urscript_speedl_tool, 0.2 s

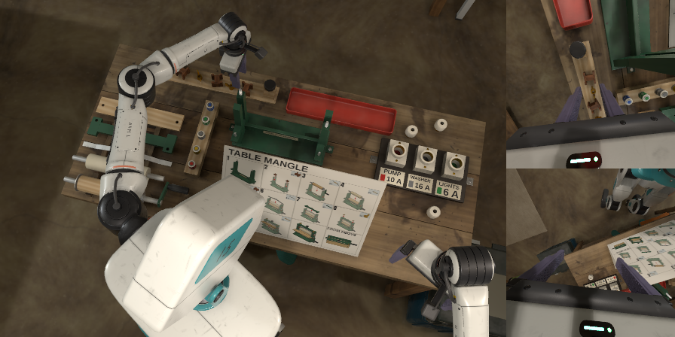R 326 1064 99, 0 100 0, -71 0 70, 128. L -79 1344 745, 2 100 -1, -34 0 -94, 44. Base. Camera 2214, -3 95 31, 100 3 0

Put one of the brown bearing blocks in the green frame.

speedl(in_tool([0.000, 0.000, 0.000, 0.00, 0.00, 0.00]), a=5) # right
rq_move(0) # right
speedl(in_tool([-0.003, -0.005, 0.031, 0.00, 0.00, 0.00]), a=5) # left
rq_move(167) # left
set_base([0.000, 0.000, 0.00])
